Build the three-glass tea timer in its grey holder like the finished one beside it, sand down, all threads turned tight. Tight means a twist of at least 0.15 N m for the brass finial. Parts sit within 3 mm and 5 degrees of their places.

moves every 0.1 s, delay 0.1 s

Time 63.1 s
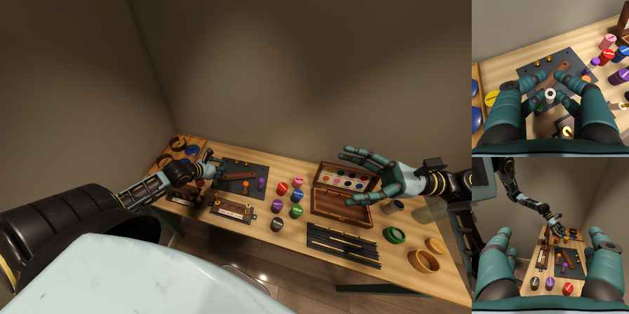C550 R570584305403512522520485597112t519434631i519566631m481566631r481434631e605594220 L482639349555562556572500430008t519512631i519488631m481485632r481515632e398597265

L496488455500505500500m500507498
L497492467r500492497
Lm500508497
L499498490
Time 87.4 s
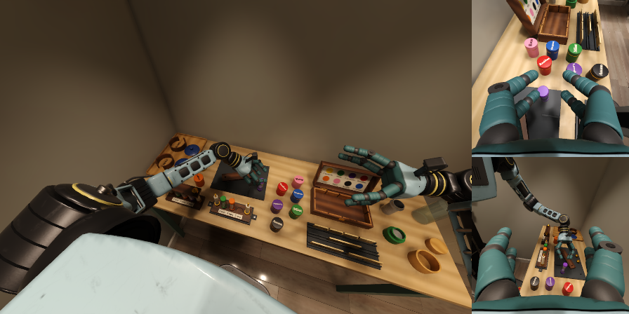C550 R569584305403512522521485597112t519434631i519566631m481566631r481434631e604594220 L527648345577563488485500401035t519526631i519474631m481475631r481526631e427605299

hold
hold
L501499500
hold
hold
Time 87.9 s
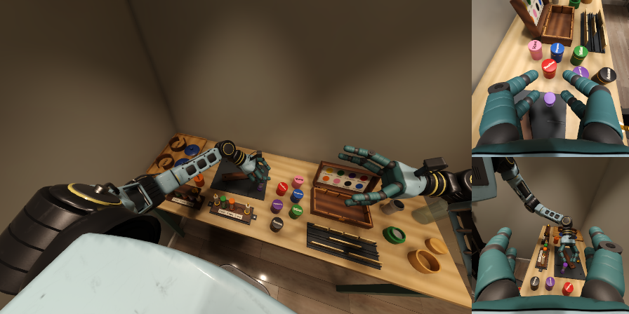C550 R570584305403512522521485597112t519434631i519566631m481566631r481434631e604594220 L531649348577563489486500401035t519526631i519474631m481475631r481526631e432606301

L499507499
L499515499
L499521499
L499523499
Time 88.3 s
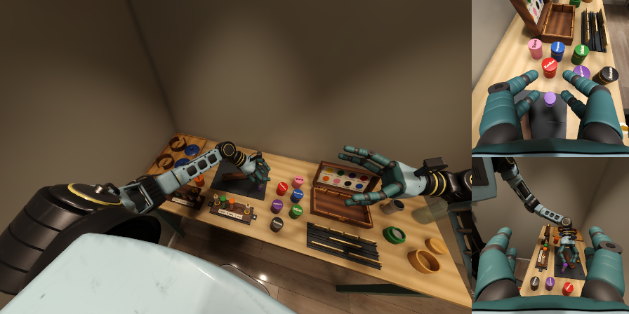C550 R570584305403512522521485597112t519434631i519566631m481566631r481434631e604594220 L531651348577563489486500401035t519526631i519474631m481475631r481526631e433606301

L499521499
L499517499
L499511499
hold
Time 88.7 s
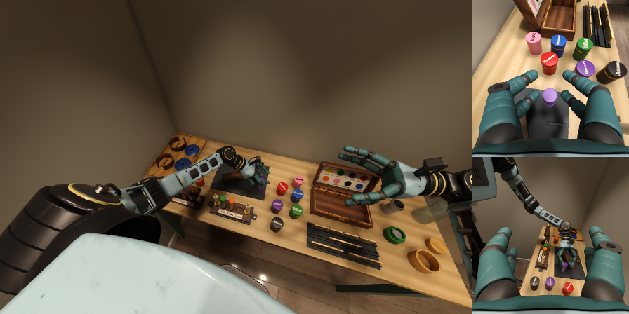C550 R570584305403512522521485597112t519434631i519566631m481566631r481434631e604594220 L531657348577563489486500401035t519526631i519474631m481475631r481526631e435607300

hold
hold
hold
Lt500495500i500505500m500505500r500495500
hold
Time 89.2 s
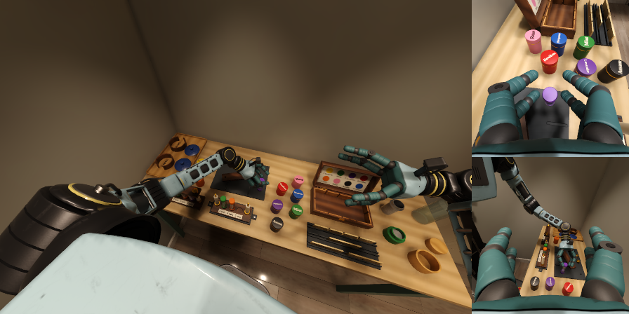C550 R570584305403512522521485597112t519434631i519566631m481566631r481434631e604594220 L531659348577563489486500401035t519526631i519474631m481475631r481525631e436608300

Lt500495500i500505500m500505500r500495500
Lt500495500i500505500m500505500r500495500
Lt500498499i500502499m500502499r500498499
Lt500493498i500509497m500509497r500490497
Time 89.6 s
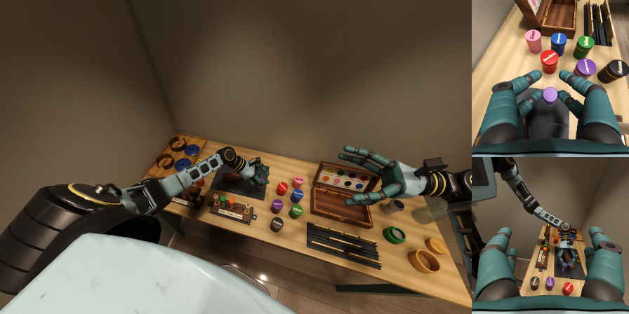C550 R570584305403512522521485597112t519434631i519566631m481566631r481434631e604594220 L531659348577563489486500401023t519519631i519480631m481480631r481520631e436608300

Lt500489496i500516494m500517494r500483494
Lt500486495i500521492m500522491r500477491
hold
Lt500508504i500490505m500501501r500499501
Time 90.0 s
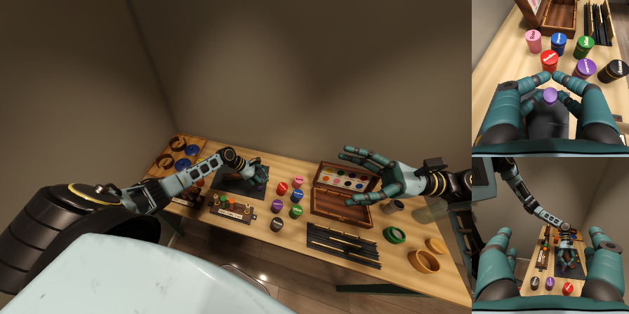C550 R570584305403512522521485597112t519434631i519566631m481566631r481434631e604594220 L531659348577563489486500401000t519508627i519495626m481482630r481517630e436608300

L499498499t500509504r500500501
L499487499i500488505
L498476497500501500500r500498500
L492467492500503500500
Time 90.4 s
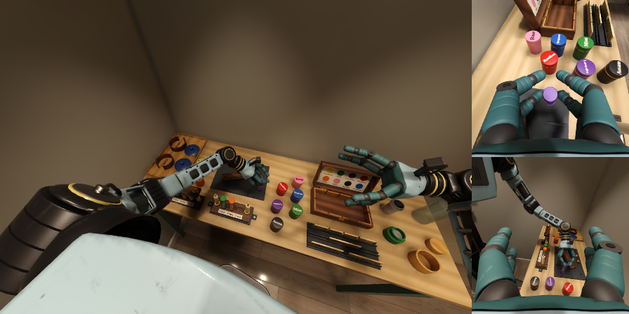C550 R570584305403512522521485597112t519434631i519566631m481566631r481434631e604594220 L530657348577563489486500401016t519516631i519485631m481481632r481519632e435607300

L484465483500504500500m500503499r500497499
L471472470500506500500m500504499r500496499
L461482459500507499500
L453493451499508499500r500496499
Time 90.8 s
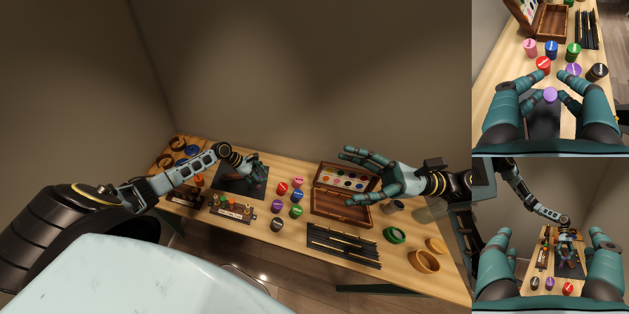C550 R569584305403512522521485597112t519434631i519566631m481566631r481434631e604594220 L525647342576563486482500402017t519517631i519483631m481481632r481519632e428606299

L450502447499509499500m500505499r500495499
L452510450499509500500
L458515455500508500500r500495498
L468520465500507500500
